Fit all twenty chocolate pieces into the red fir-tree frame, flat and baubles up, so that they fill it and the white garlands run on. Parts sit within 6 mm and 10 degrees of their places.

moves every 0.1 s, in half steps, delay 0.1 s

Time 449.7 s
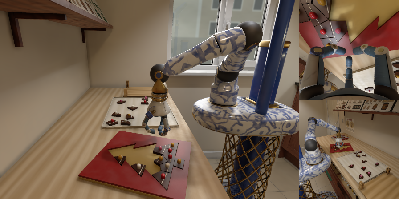C519 R508594418500600499439501579020t500482632i516509632m484509633e582496412

R484500622502438502500e450464548
R484500620502436500500e444468552
R484500618502432500500e442470558
R482498618500432500500e444474562
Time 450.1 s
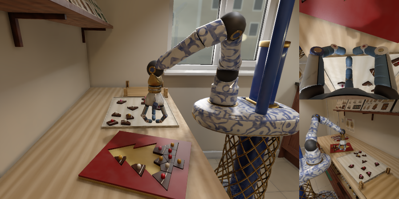C519 R504594445500600499410500544020t500482632i516509632m484509633e570488423

R484498616500432500500e446478566
R484498614502432502500e448480568
R484498614502432502500e450484570
R484500614502430500500e450490574
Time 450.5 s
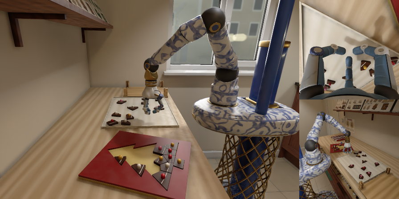C519 R501593471500600499400500493020t500482632i516509632m484509633e558482438

R482500616502430502500e454494578
R482500618500432502500e456500580
R484498620500434500500e458504582
R482498620502436500500e462508584
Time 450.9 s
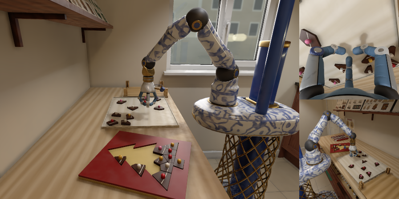C519 R498594497500600499417499444020t500482632i516509632m484509633e547481456

R482500618502440502500e466512584
R484500616500446502500e470516582
R484500612500452502500e474520578
R488502598502460502500e478522568
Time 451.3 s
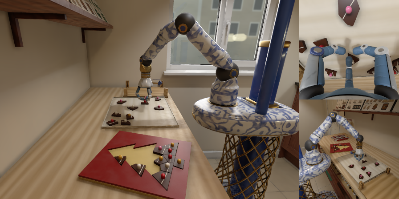C519 R494594524500600499451500413020t500482632i516509632m484509633e539484475

R490506580502470502500e482522556
R492516550500482502500
R496522526500492502500
R498514510
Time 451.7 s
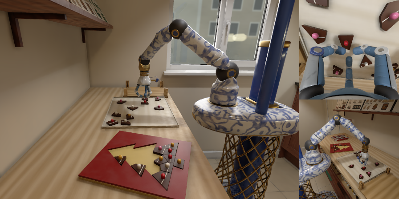C519 R492596541500600499473499404020t500482632i516509632m484509633e535489488

R500504502
hold
hold
R506510500
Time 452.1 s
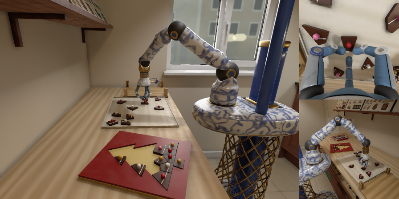C519 R492598543500600499474499404020t500482632i516509632m484509633e534490489

R512520502
R510518502
R506512502
R502516500
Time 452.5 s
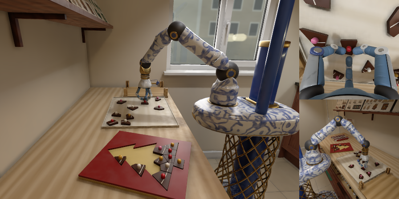C519 R493601543500600500474500404020t500482632i516509632m484509633e534491490

R500522500
R500518500
R500508500
hold
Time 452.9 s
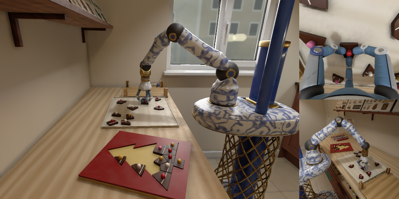C519 R494605543500600500474500404020t500482632i516509632m484509633e532493491

R500500500
Rt500503500i498499500m502499500
Rt500505500i496498500m504498500
R500500500t500505500m504498500
Rt500504500i496498500m504498500
